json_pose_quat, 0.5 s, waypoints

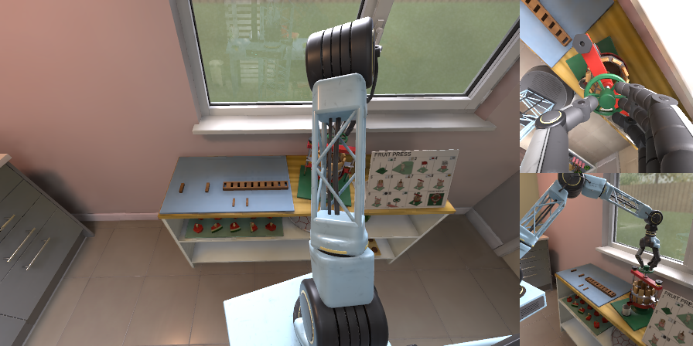R 694 -402 342, 0 0 -100, 53 -85 0, 34, tips 0 -27 176, 30 22 177, 0 31 179, -30 22 177. Camera 17 180 918, 66 -19 -72, -28 -96 0
{"arm": {"position": [0.694, -0.402, 0.342], "rotation": [0.001, -0.962, -0.273, 0.002], "gripper": 0.034, "thumb": [0.000, -0.027, 0.176], "index": [0.030, 0.022, 0.177], "middle": [0.000, 0.031, 0.179], "ring": [-0.030, 0.022, 0.177]}}

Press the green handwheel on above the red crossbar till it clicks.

{"arm": {"position": [0.672, -0.396, 0.388], "gripper": 0.072, "thumb": [0.000, -0.049, 0.176], "index": [0.030, 0.046, 0.178], "middle": [0.000, 0.050, 0.178], "ring": [-0.030, 0.047, 0.178]}}
